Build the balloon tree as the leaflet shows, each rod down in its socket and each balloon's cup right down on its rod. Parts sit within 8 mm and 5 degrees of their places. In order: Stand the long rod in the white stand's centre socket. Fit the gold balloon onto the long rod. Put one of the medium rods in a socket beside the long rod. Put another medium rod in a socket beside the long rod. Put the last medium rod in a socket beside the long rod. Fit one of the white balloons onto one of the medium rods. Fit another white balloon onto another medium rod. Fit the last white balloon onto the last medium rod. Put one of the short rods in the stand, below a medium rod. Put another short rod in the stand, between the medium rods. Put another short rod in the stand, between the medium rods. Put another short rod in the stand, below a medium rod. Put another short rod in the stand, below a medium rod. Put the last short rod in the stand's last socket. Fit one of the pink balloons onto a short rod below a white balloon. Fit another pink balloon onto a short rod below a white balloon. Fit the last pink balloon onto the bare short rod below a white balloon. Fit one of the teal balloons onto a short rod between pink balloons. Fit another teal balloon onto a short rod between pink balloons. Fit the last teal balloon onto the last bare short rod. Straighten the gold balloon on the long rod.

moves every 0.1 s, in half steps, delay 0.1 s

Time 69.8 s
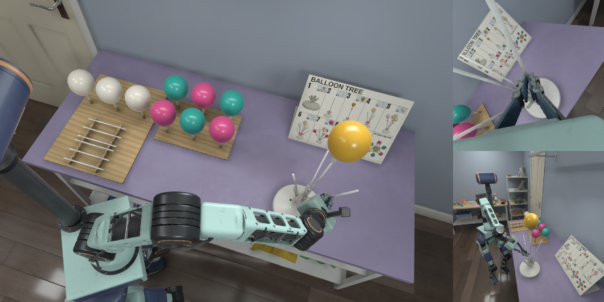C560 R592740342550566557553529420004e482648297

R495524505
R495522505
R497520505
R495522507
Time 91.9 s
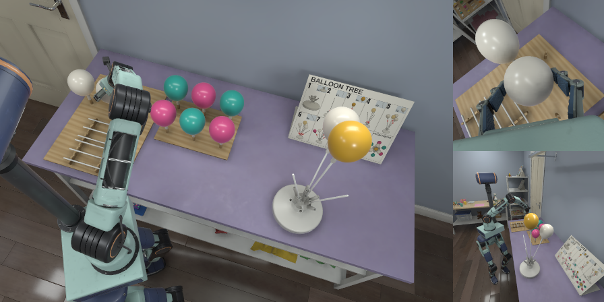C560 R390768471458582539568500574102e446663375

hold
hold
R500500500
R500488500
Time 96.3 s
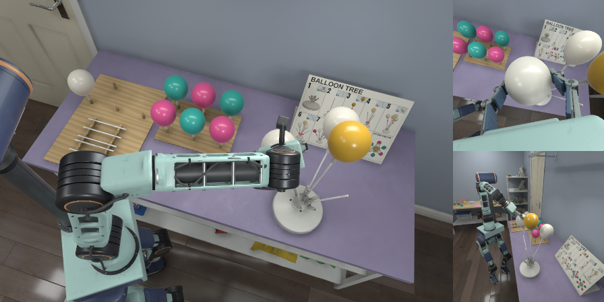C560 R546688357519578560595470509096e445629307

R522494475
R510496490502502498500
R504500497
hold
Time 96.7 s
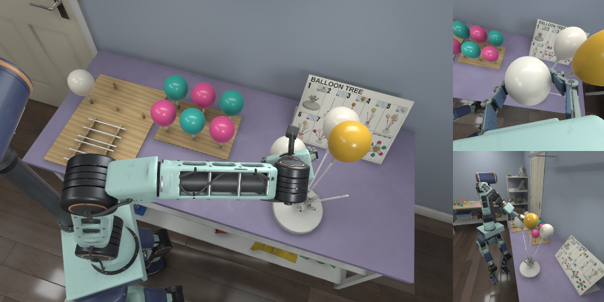C560 R551687352522577560595469505096e447629306

hold
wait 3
R502504498
R504510497500502502500
R504514497
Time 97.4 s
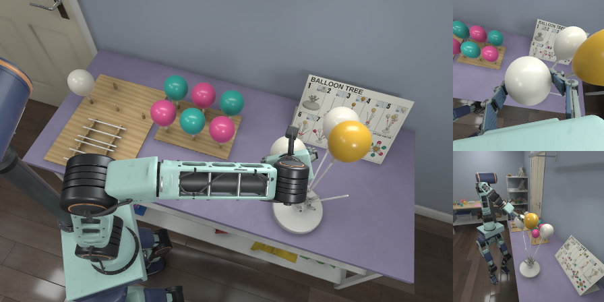C560 R551687352522577560595468505096e447629306

R504514499
R504516499
R506518501
R509524502
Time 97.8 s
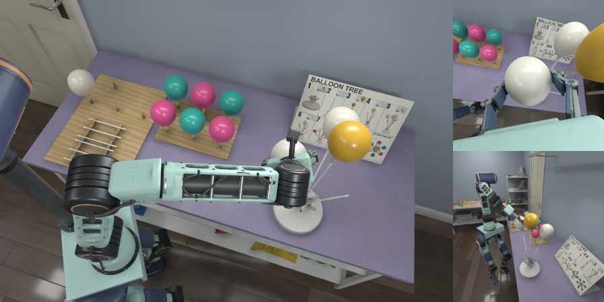C560 R552690352522577560595469504096e448630306

R509528502
R508526500
R506520501
R504510499
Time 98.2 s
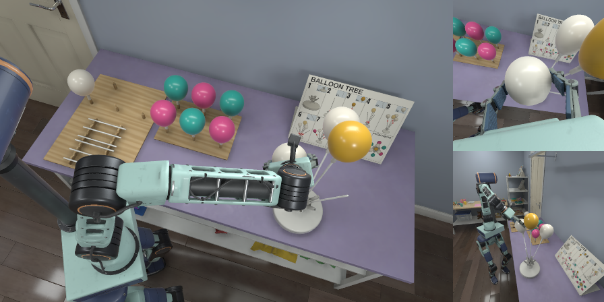C560 R554696352522577560595469504096e451630306

R500504500
hold
hold
R502504500500500500522
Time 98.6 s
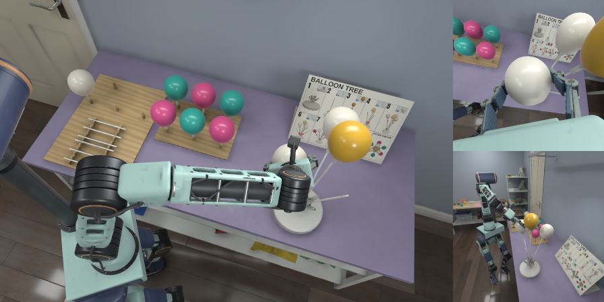C560 R554697352522577560595469504096e451630306

hold
hold
hold
R500496498
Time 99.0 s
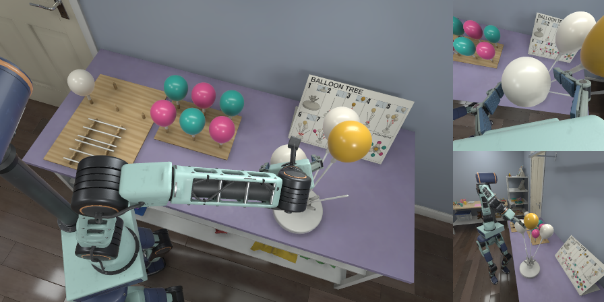C560 R554697352522577560595469504118e451630306

R497488493
R495478483
R491468473
R488460468
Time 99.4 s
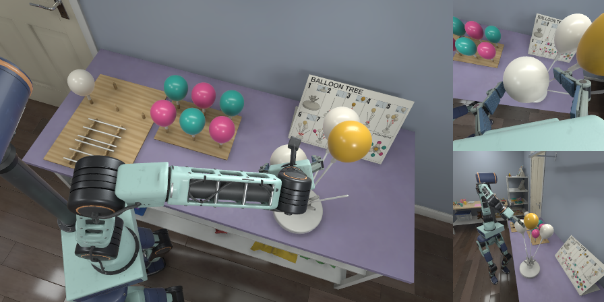C560 R553694349522577560595469504118e450630305

R485456466
R482454471502498502500
R466450503505492505500
R446452539507486507500
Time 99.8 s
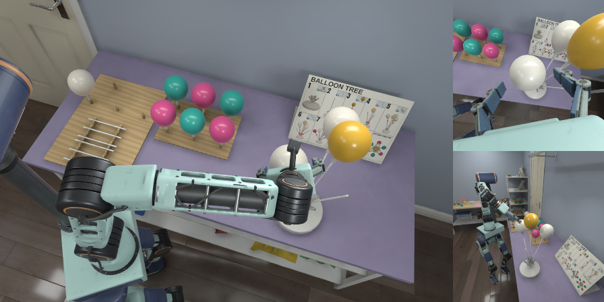C560 R550685343522576561595469504118e447629304

R434468570509480506500
R433484586512480508500
R436500590512480510500
R434506590512480510500
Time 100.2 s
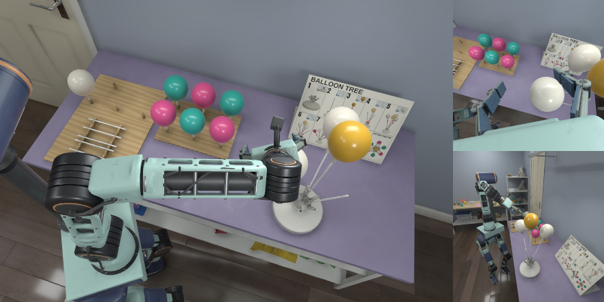C560 R535678359508572569595474516118e442628305

R432514589510480510500
R431520587510482510500
R430526583510484510500
R428530579510484510500
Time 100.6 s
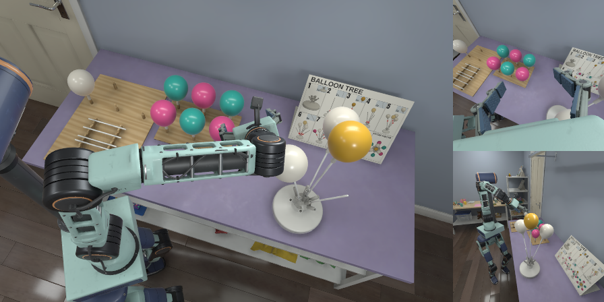C560 R521682378493566575594479527118e440628307

R425536576510484510500
R426540571508484511500
R425544567506484509500
R423546566506486509500
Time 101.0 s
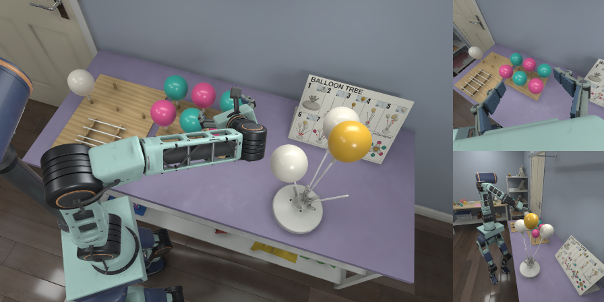C560 R504690395479560577592484537118e439628309

R420548560506488509500
R420550558506488509500
R421552556506488509500
R421554554504488509500
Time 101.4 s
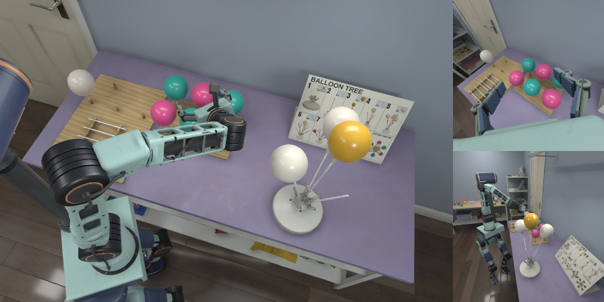C560 R487701408468555577588489545118e440628311

R419554554503488507500
R417552553503488507500
R416552551502490508500
R418550550501492506500
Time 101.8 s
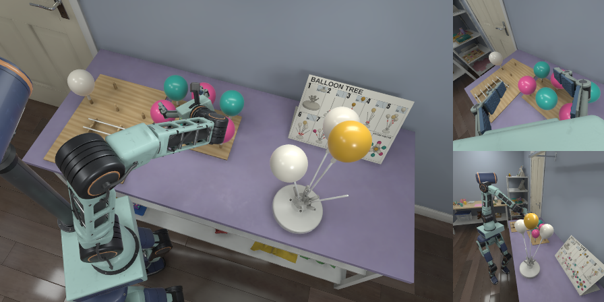C560 R469712420457550575585493553118e445629315

R416550551501490504500
R416548549501490504500
R416546549499492504500
R416544551498492502500
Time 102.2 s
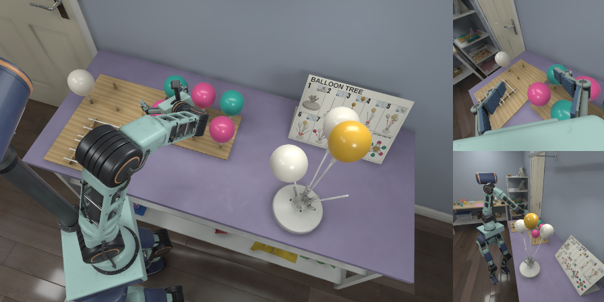C560 R450723432450548572581496559118e451632322

R412544552498492502500
R410542552498492502500
R410538550498492500500
R412536550496492499500
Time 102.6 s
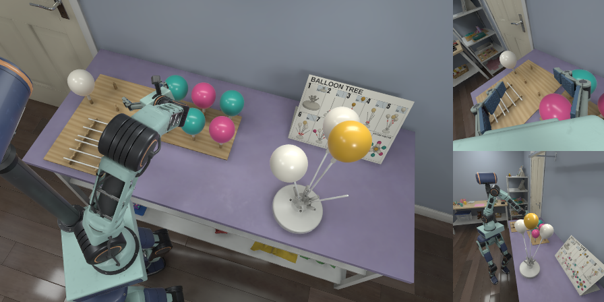C560 R430733443444548567576499565118e458637332

R410536550496492499500
R410536550496494499500
R408534548497494496500
R409534546497494496500
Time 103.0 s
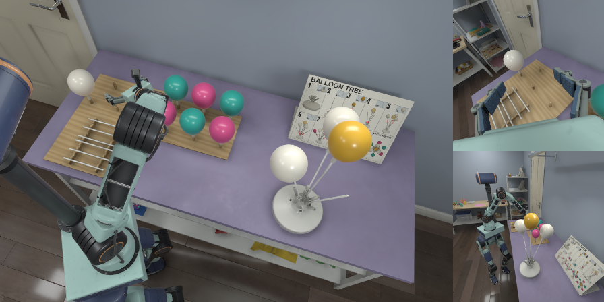C560 R410742454440551562572500569118e460644346

R407534546495496497500
R407534546495496497500
R404534543497496494500
R408534542497498494500
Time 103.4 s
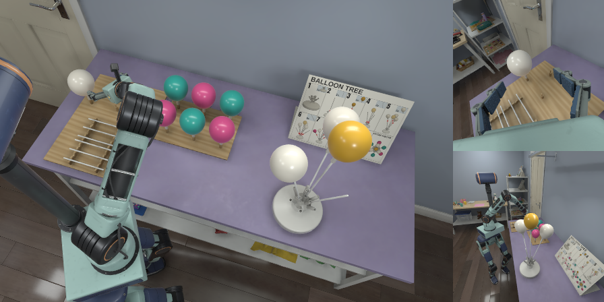C560 R389750463439555557569501573118e457652360

R419530536497498494500
R432526529
R453516521500500498500
R474508513500500498500
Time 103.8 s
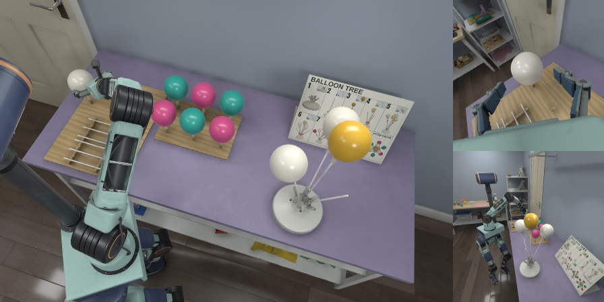C560 R372757470439558554567500574118e449659371

R489502508
hold
hold
hold
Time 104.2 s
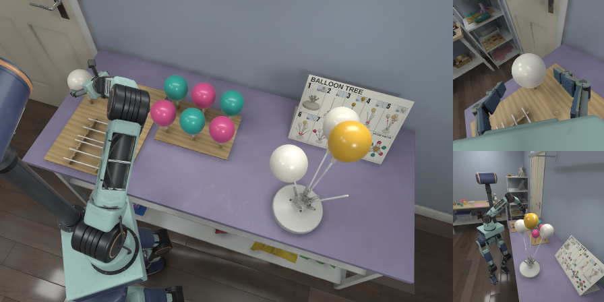C560 R370757471440559554567500574118e446661373

hold
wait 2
R490510510
R478522521498500498500
R465536531
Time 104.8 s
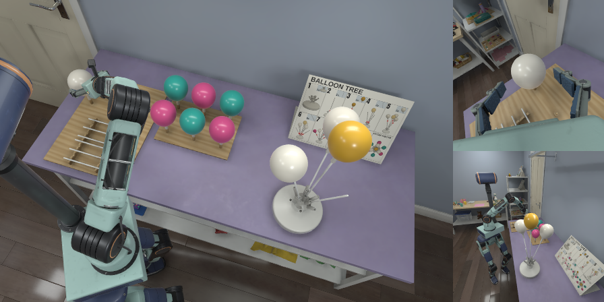C560 R369759472440559554567500574118e446662374

R458540535
R464538533500502500500
R469530530
R481518520
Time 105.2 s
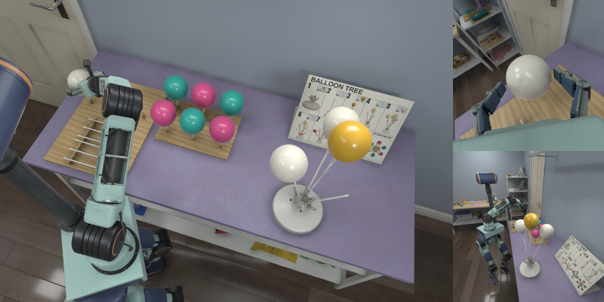C560 R360767479440560554567500574118e439670382

R493506507
hold
hold
hold
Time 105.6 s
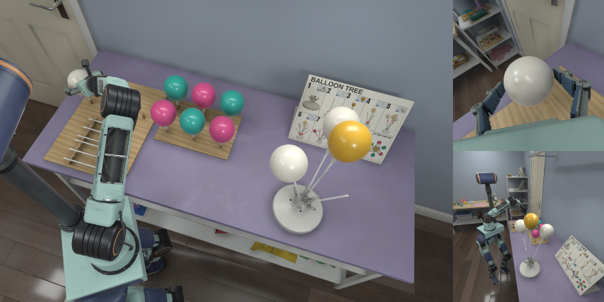C560 R359768481440559554567500574118e437673384

R500500500500500500475
hold
hold
hold
hold
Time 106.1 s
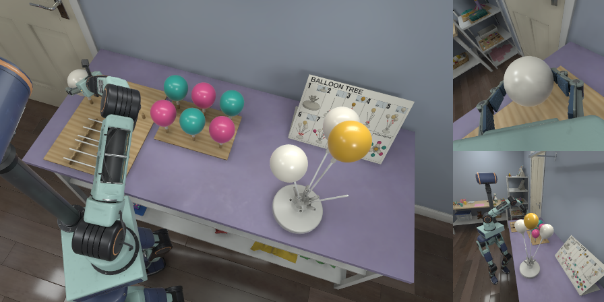C560 R359768481440559554567500574102e437673384

hold
hold
hold
R500488502500500500494
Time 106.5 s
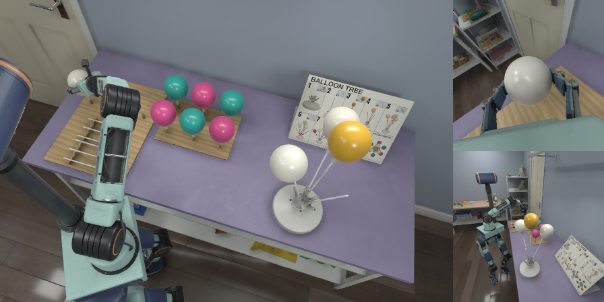C560 R359768481441560554567500574097e437673384

R500472500
R502456498
R511450492500500500500e483456473
R538456476498502502500e514454467
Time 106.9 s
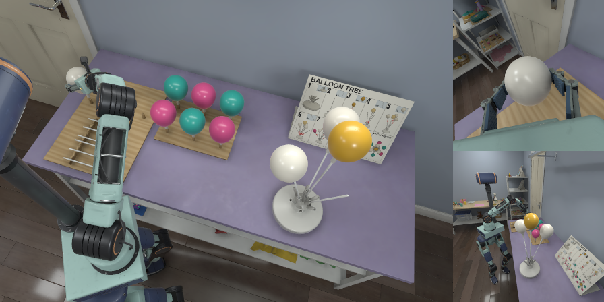C560 R359763481440559554567500574096e434669381

R565466459497504507500e547456460
R582474448496504509500e563460455
R589478442495504507500
R588480440495504507500
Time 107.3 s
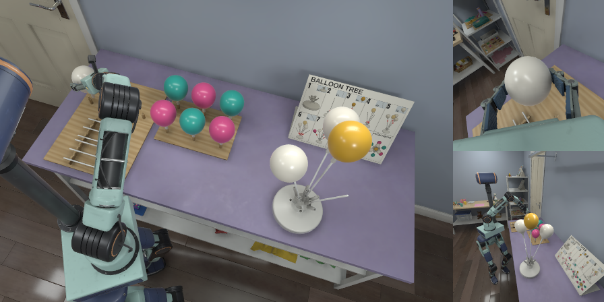C560 R371755473440558555570504572096e442659372

R590480438495504507500
R590482438495506507500
R592484437495506507500
R589484436495506505500
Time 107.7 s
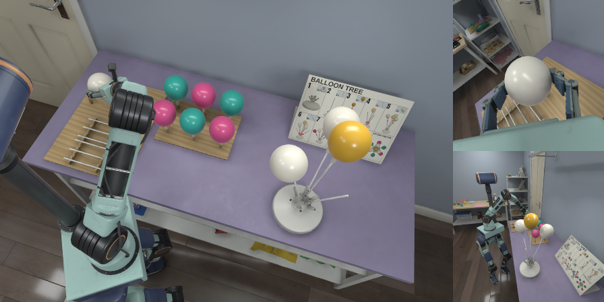C560 R391750460440557556573510568096e453650359

R589486436495506505500
R589486434495506507500
R589486434495508507500
R591486434495508507500
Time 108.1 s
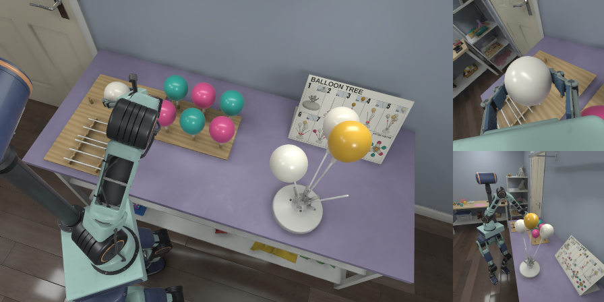C560 R410746446440556558576515564096e457642346

R589488432495508507500
R588490430495508507500e495480452
R586490430495510505500e491482455
R584490431497510505500e496484456
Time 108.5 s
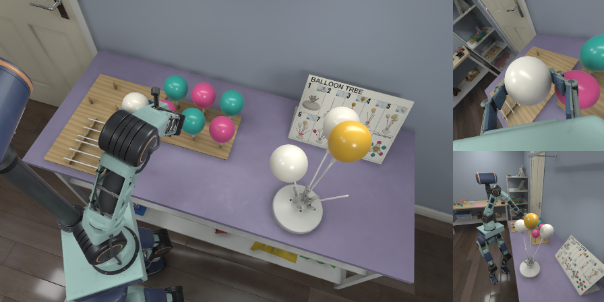C560 R430743431442554561579521557096e457637334

R586490428497512505500e498486460
R585492424495512505500
R583494425495512505500
R583494423497514505500
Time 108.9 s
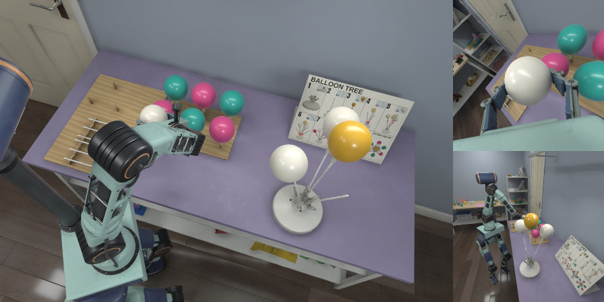C560 R448741415446554564583525549096e455634325

R581494423497516505500
R579496424497516505500
R581496423496516503500
R582496419496516503500
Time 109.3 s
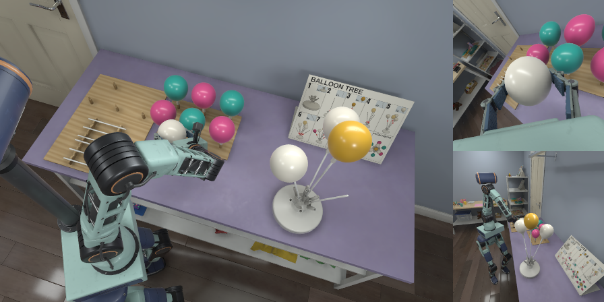C560 R465739398452554570588529538096e455632317

R579496422496516503500
R579496422496518503500
R580494419496520503500
R581494421496520503500
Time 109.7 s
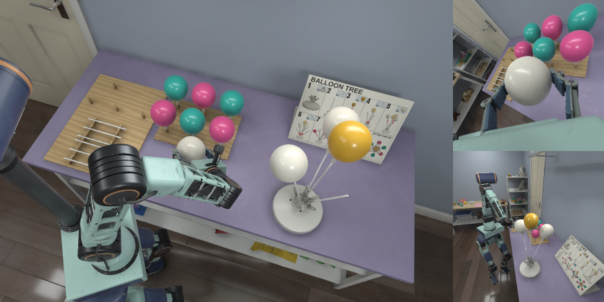C560 R483738381461554574591532525096e457632311

R582494421496522503500
R583492423498522500500
R581488425498520500500
R582486427498522500500
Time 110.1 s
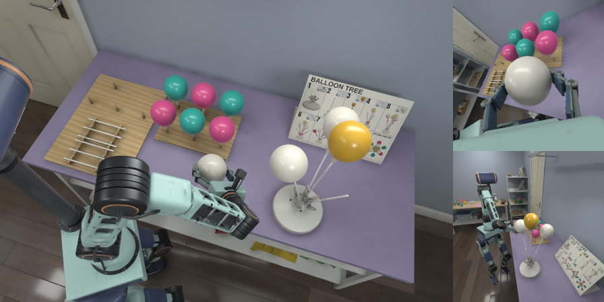C560 R500736363472555579594533510096e460633306

R586486426498522500500
R586482430498522500500
R589478434498522500500
R588474440500522500500
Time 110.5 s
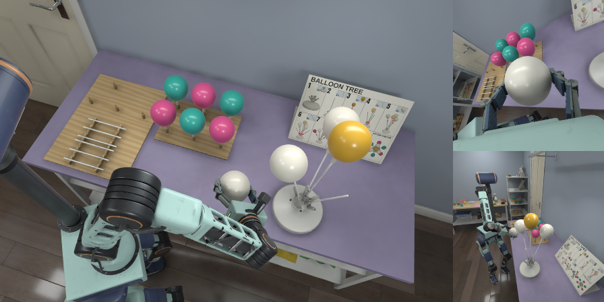C560 R519733347485556581594534494096e464635302

R589472444500524498500
R592468448500524498500
R594464451500524498500
R598460457502522498500
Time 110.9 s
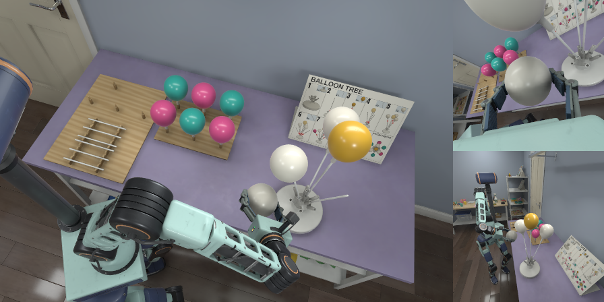C560 R538727334499557582591534478096e469638298

R597456463502522498500
R598452471502522498500
R596450479504522497500e525518501
R597446485503524495500
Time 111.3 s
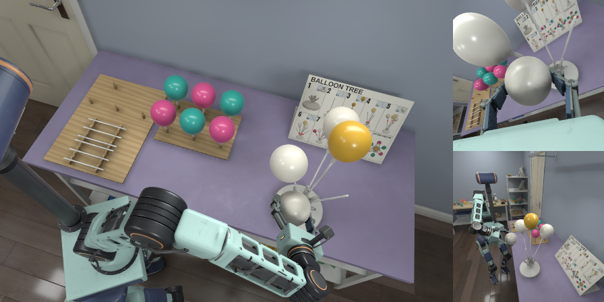C560 R560717326512557581587534464096e475642295

R597444494503522495500
R596440500503522495500
R593440508503520495500
R591438515505520495500
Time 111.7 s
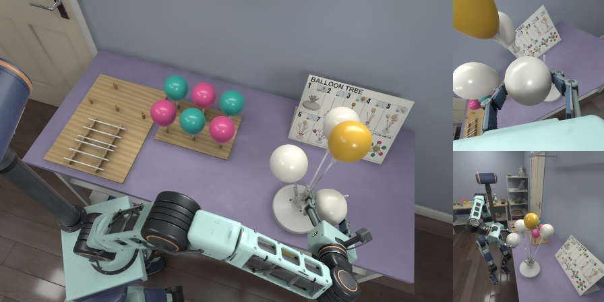C560 R581705323526555579581533451096e481647295

R587438520505520495500
R578442522505518495500
R564450524503514495500
R544466518503510495500
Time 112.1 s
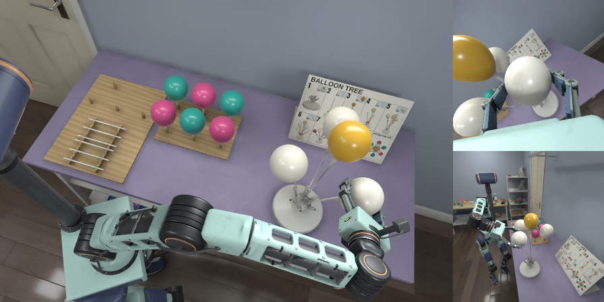C560 R600692327537553576574532441096e488653296

R527480511504506497500
R513490506
hold
R500500502
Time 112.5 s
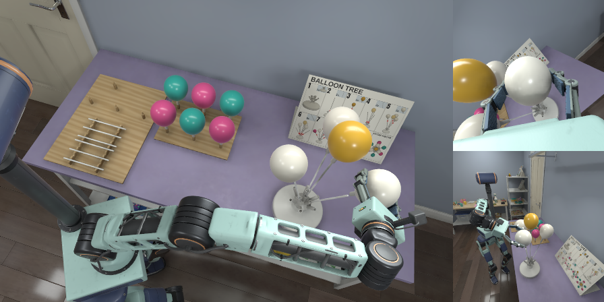C560 R606687329542551575572532438096e492656297

hold
hold
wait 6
R498506498500502500500
R497512496502502500500
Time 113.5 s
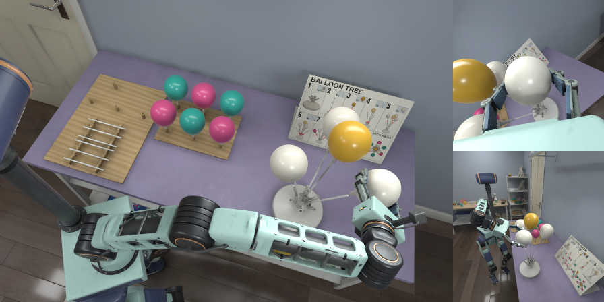C560 R606687329542551575572532438096e492656297

R495514497
R496516499
R496516503
R497518505
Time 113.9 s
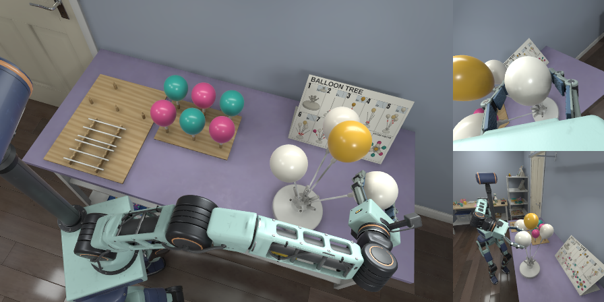C560 R606690329543550575572532438096e490655297

R495522507
R493528507
R495526507
R495520507
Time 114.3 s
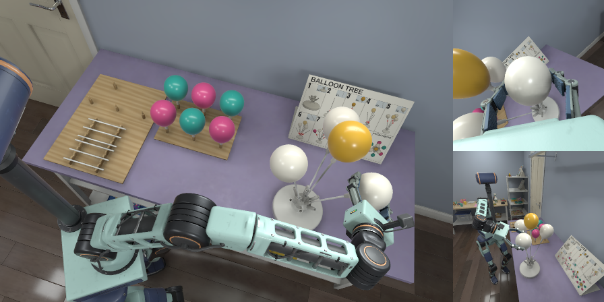C560 R605695330543550575572532438096e489654298

R497512505
hold
R500504500498500502500
hold
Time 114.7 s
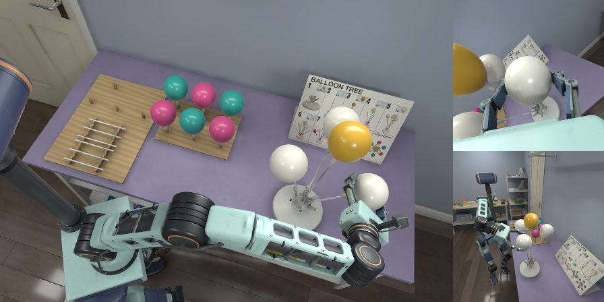C560 R604697331543550575572532438096e489653298

hold
R500504502500500500522
hold
hold
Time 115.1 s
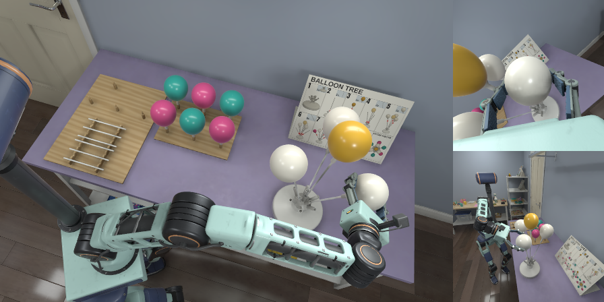C560 R604698331542550575571532438099e489653298

hold
R499498496
R494494489
R488486480
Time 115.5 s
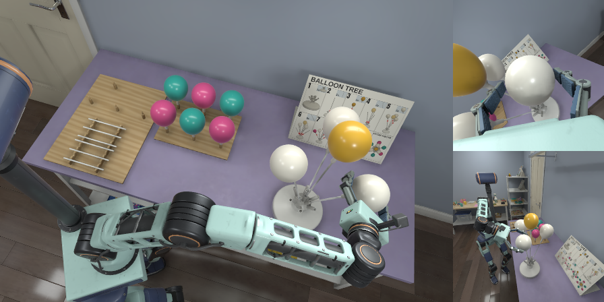C560 R604698331542550575571532438118e489653298

R482478469
R478476461
R476480458500500502500
R470492463497500507500
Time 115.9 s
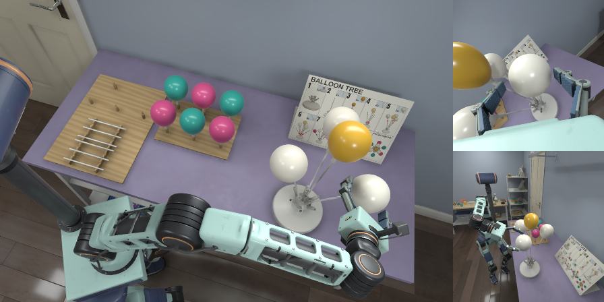C560 R600694325543550575571532438118e486651296

R459524475493502516500e482484510
R447554488487504525500
R441572499484504532500
R436578504482506534500
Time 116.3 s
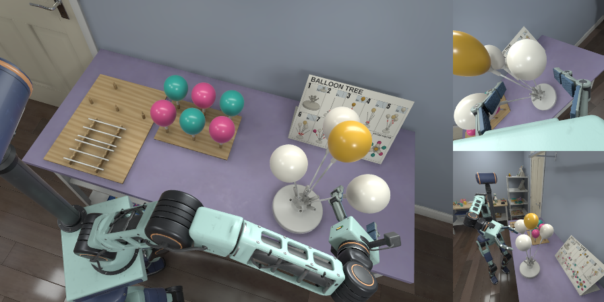C560 R591698319538558572566536435118e482647297

R431580509483506536500
R427580512483504536487
R428578516484504534500
R423576521484504534472
